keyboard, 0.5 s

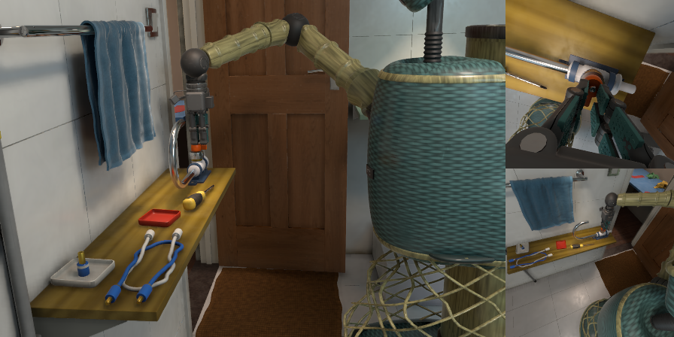R -178 327 1527, 0 100 0, 11 0 99, 16. Base. Camera 457, -1 27 96, 100 4 0

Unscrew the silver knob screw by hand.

> a8 r1 s12 e57
